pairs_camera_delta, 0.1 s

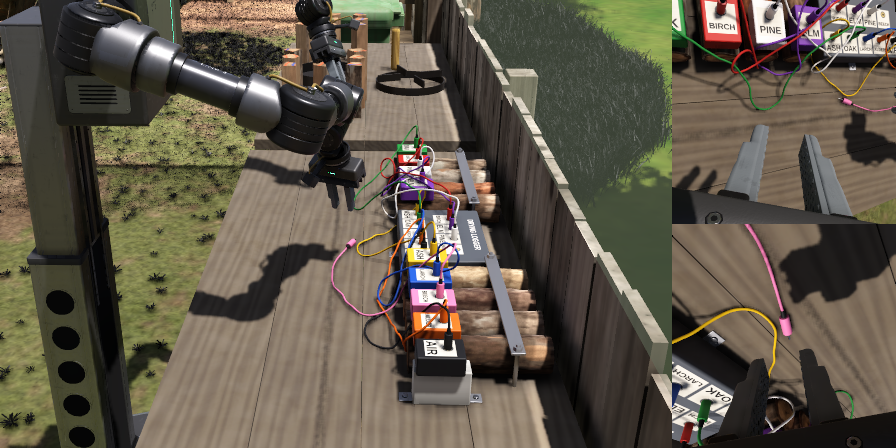R 16 -46 1836, 14 72 68, -91 -18 38, 27. L 12 -349 2099, 33 94 -3, -35 9 -93, 27. Base. Camera 1701, 0 -91 -42

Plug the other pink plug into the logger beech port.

R: position x=+0 y=+11 z=+4 rotation rx=+0.0 ry=+0.1 rz=-0.2 | L: position x=+0 y=+0 z=+0 | base forward=+0 left=+0 turn_left=+0.0
